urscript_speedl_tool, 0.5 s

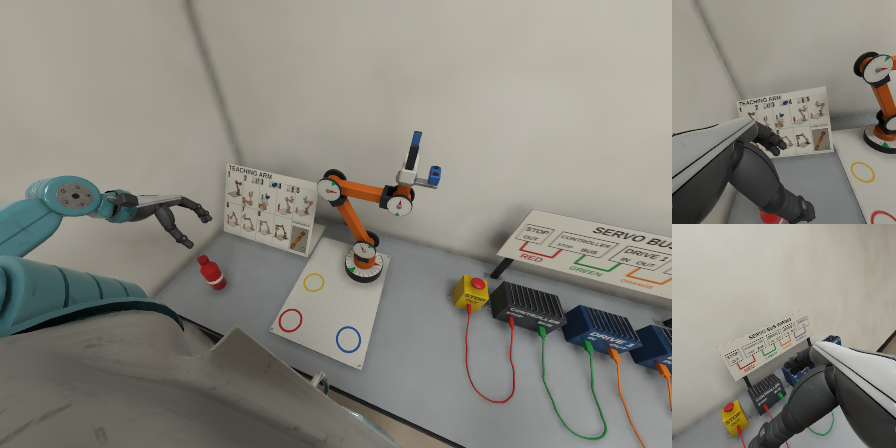R 442 413 -2, -20 49 85, 97 -4 26, 96, tips 15 -12 123, 21 106 124, 4 106 125. L -346 400 389, 46 89 -6, 1 -7 -100, 80, tips 15 1 125, 21 -94 126, 4 -94 126. Base. Head 32 44. Camera 734, 0 70 71, 100 0 0

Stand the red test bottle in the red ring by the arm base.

speedl(in_tool([0.000, 0.000, 0.000, 0.00, 0.00, 0.00]), a=5) # right
rq_move(0) # right
set_thumb([0.000, 0.000, 0.000]) # right
set_index([0.000, 0.000, 0.000]) # right
set_middle([0.000, 0.000, 0.000]) # right
speedl(in_tool([-0.225, -0.013, 0.061, 0.22, 0.31, -0.26]), a=5) # left
rq_move(45) # left
set_thumb([0.000, 0.000, 0.000]) # left
set_index([0.000, 0.000, 0.000]) # left
set_middle([0.000, 0.000, 0.000]) # left
set_base([0.000, 0.000, 0.000])
set_head([0.00, 0.00])
